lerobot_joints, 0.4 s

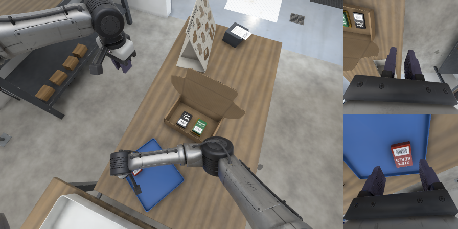R joints 45 -10 -99 87 46 -88 58, 252 180 885, 0 0 -100, -68 73 0, 69. L joints 101 36 -104 94 98 -84 28, 560 188 1194, 0 3 -100, 47 88 3, 20. Torso joints 494. Base. Head 3 68. Camera 217 4 1618, 38 2 -93, 6 -100 0
{"right_j1.pos": 45.0, "right_j2.pos": -9.5, "right_j3.pos": -99.4, "right_j4.pos": 87.1, "right_j5.pos": 45.9, "right_j6.pos": -88.2, "right_j7.pos": 58.4, "right_grip.pos": 74, "left_j1.pos": 101.4, "left_j2.pos": 36.4, "left_j3.pos": -104.3, "left_j4.pos": 94.2, "left_j5.pos": 97.6, "left_j6.pos": -83.6, "left_j7.pos": 28.0, "left_grip.pos": 21, "t1.pos": 494.0, "forward.pos": 0.0, "left.pos": 0.0, "turn_left.pos": 0.0, "pan.pos": 3.3, "tilt.pos": 67.8}

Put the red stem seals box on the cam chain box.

{"right_j1.pos": 43.8, "right_j2.pos": -10.3, "right_j3.pos": -100.5, "right_j4.pos": 84.1, "right_j5.pos": 44.8, "right_j6.pos": -85.7, "right_j7.pos": 56.6, "right_grip.pos": 74, "left_j1.pos": 101.4, "left_j2.pos": 36.5, "left_j3.pos": -104.3, "left_j4.pos": 94.2, "left_j5.pos": 97.6, "left_j6.pos": -83.6, "left_j7.pos": 28.0, "left_grip.pos": 21, "t1.pos": 494.0, "forward.pos": 0.1, "left.pos": 0.0, "turn_left.pos": 0.0, "pan.pos": 3.3, "tilt.pos": 67.8}
